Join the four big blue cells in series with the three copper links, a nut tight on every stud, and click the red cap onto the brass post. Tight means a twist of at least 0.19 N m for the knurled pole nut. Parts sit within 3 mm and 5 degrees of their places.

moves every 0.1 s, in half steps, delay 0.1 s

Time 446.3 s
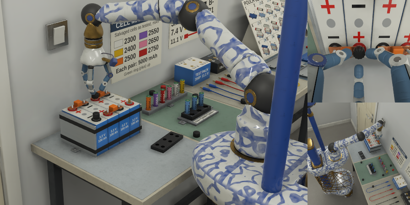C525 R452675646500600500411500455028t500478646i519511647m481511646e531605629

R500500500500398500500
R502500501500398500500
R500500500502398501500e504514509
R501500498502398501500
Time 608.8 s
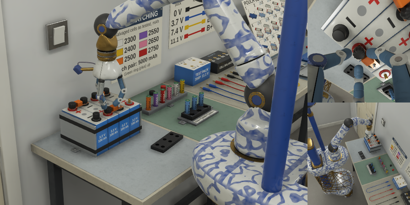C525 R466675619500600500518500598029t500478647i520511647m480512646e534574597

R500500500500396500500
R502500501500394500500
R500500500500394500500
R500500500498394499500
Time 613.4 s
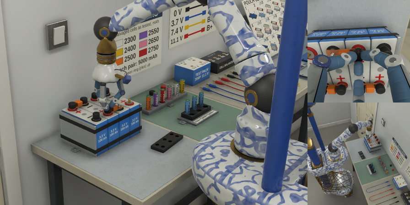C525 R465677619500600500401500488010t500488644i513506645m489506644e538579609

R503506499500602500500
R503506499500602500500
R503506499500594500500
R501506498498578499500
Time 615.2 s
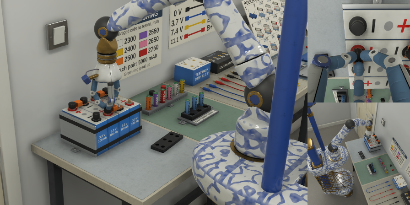C525 R465677619499600500464499593010t500487644i512505645m488507645e535576600

Rt500487503i510508502m490506502
Rt500486504
Rt500495502i503502501
Rt500500501m494503502
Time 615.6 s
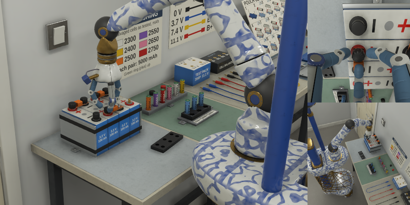C525 R466677619499600500464499593031t500474647i521512646m482511645e535576600

Rt500502499m494503503
Rt500502499m494503503
Rm493503504
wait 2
R502490501m493503503
R502476501501500506500
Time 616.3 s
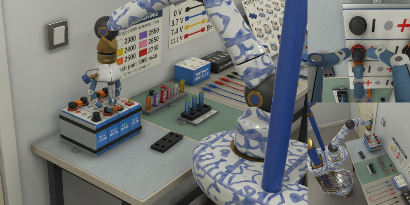C525 R466677619499600501464499593032t500476646i521512647m480512647e535575600

R503470499513498527500m498501500
R504472498524498551500m503499498
R508474495529496562500m504498498
R507476497528494556500
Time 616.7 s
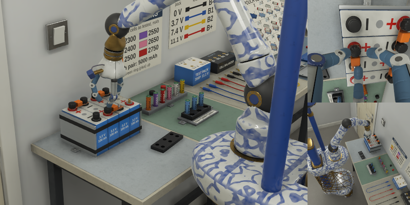C525 R465671620474596512465479591034t500476646i521512647m476513647e549565590

R504472498516494531500m502499500
R499468497504494505500
R496472502498496489500m501500500
R496476502494496484500
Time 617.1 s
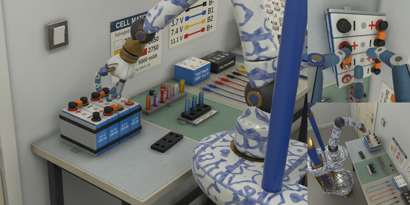C525 R466665619457588520467464587032t500476646i521512647m479512647e555562585

R499486502496498488500
R500494500
hold
hold
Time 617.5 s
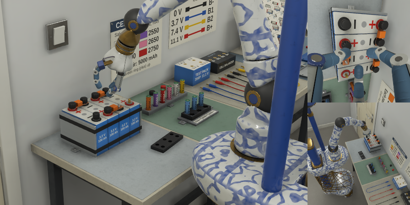C525 R466662619463591517463469588032t500476646i521512647m479512647e554562587

hold
hold
hold
R500502500
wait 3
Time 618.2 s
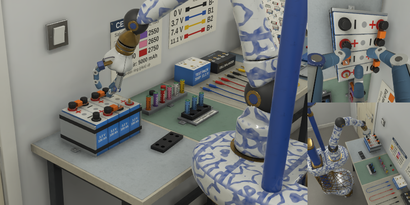C525 R465662619463591517463469588032t500476646i521512647m479512647e554562587

B500498500
B500491500
B500482500
B500472500
B500464499
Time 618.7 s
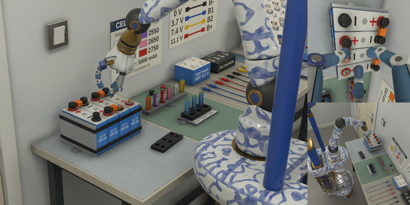C525 R468663622463591518463469588032t500476646i521512647m479512647e556562590

B500457499
B500451500
B500446500
B500444499
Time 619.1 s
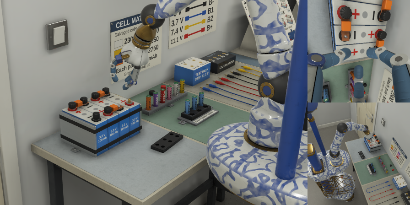C525 R479662636463591518463469588032t500476646i521512647m479512647e568562604

B501444499
B501445500
B500447500
B500451499
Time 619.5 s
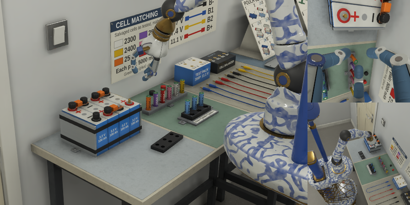C525 R494662656463591517464469588032t500476646i521512647m479512647e583562623

B500458499
B500465500
B500473500
B500482500
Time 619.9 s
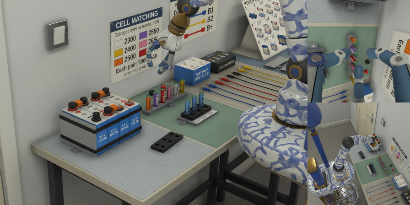C525 R506663671463591517464469588032t500476646i521512647m479512647e595562638

B500492500
hold
hold
hold
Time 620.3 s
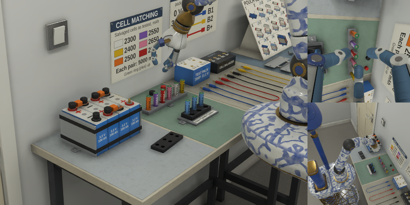C525 R509662674463591517464469588032t500476646i521512647m479512647e598562641

hold
R497512519510482499500t500497500i503502500m497502500
R496524540520464499500
R495532556529446495500
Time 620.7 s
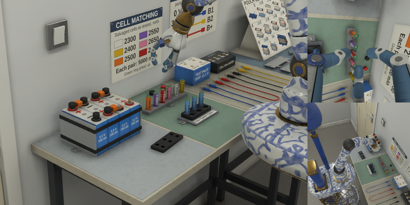C525 R509664677462591519456465582035t500474646i522513647m478513647e596563644

R494534561539430491500t500499500
R493532560545424489500
R493530555547424485500
R494530551546424480500
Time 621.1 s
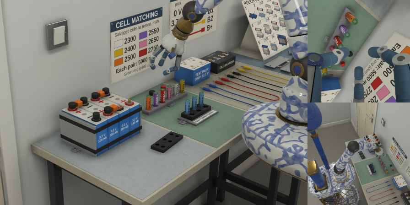C525 R507671688458588523424452545039t500473646i524514647m476514647e594566651

R494530551544424476500
R494530551543424473500
R495528549540424471500
R495528549530424464500
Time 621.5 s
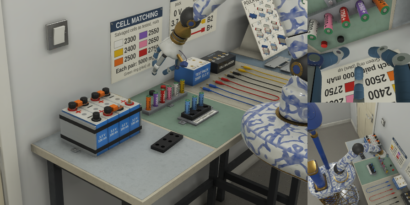C525 R506678701459587528410467472039t500473646i524514647m476514647e591573663

R493528548520424458500
R492530550509424453500
R492534550499424450500
R491540551491426451500
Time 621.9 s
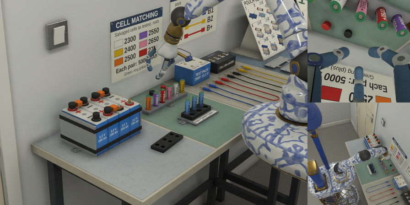C525 R505685711475595518436498423039t500473646i524514647m476514647e588591682

R492548550485430457500
R496552540484446469500
R497550531490464482500
R498540518495482492500
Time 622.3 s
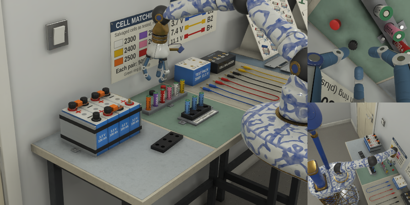C525 R504696720498600501477500403039t500473646i524514647m476514647e576614689

R500530507499494497500
R499516502
R500504500
R500500500502500501500
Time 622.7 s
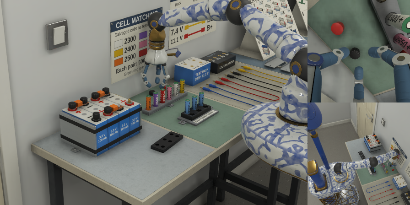C525 R504701721500600499482500402039t500473646i524514647m476514647e575617689

R500498500
hold
hold
hold
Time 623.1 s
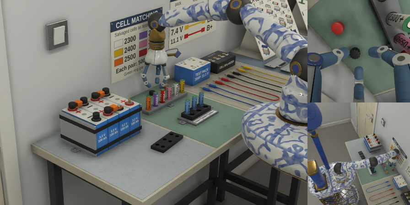C525 R504701721500600500482500402039t500473646i524514647m476514647e575617689

R492518502504500505500t500501500i497498499m503498499e503510507
R482536505506500509500t500506498i492495497m508495497
R485542505t500502499i498498499m502498499
R494536501t500505499i494496498m506496498
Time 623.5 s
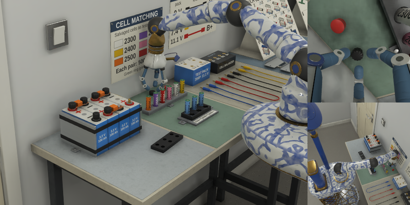C525 R501707722496600503482502402029t500476645i519511645m481511645e574620690

R500520500502500501500t500498501i503502501m497502501
R500506500i503502502
R500500500
Rt500501501i499500501m501500501
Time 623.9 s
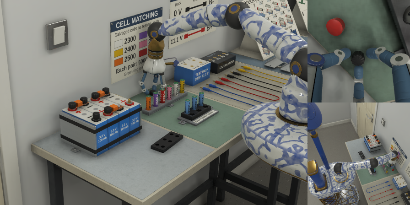C525 R501710722496600503482503402033t500475646i521512646m479512646e574621690

Rt500508501i493496500m507496501
Rt500512501i490494500m509494501
Rt500502499i497498499m502499499
Rt500505497i493496496m507496496
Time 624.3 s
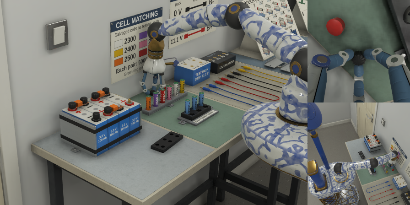C525 R501710722496600503482503402021t500482648i516509647m483510648e574621690

Rt500509495i488493493m512493493
Rt500512495i486492493m514492493
hold
Rt500510495m513492493
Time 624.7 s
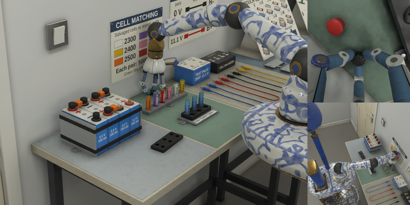C525 R501710722496600503482503402018t500483646i514508646m485509646e574621690

hold
hold
R500476500
R501448498
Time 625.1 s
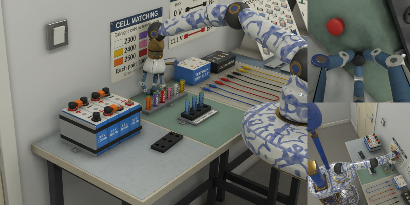C525 R501708722496600503482503402018t500483646i514508646m485509646e574620690

R499422494502494504500
R496406488507488507500
R493398470516476515500
R490396449526466526500e568392479
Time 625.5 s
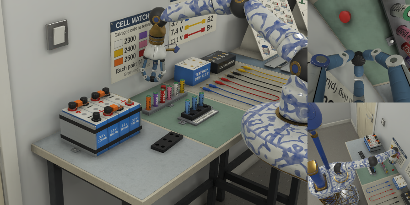C525 R500689719489599509491508401018t500483646i514508646m485509646e581605687

R485408426534458532500e571392467
R477426409538452534500t500512495i485492492m515491492e558398450
R472448395536448530500
R473464386533446523500
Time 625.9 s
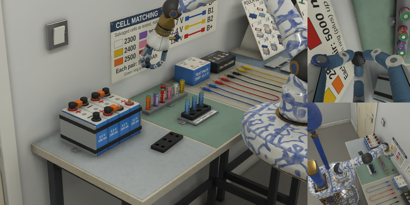C525 R495673704463590525516533407018t500483646i514508646m485509646e591588681

R473476383527444510500
R470482384521444497500
R468484387515444488500
R467484389513444480500
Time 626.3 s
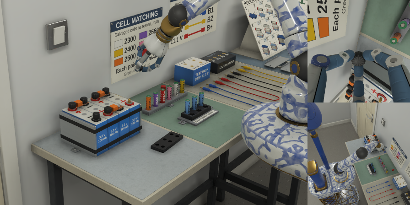C525 R488668676449583521554550432018t500483646i514508646m485509646e591577668

R464484389506446468500e449542520
R462486388499448457500e422562519
R461490390495450449500e396572495
R463494391495452449500e381574464
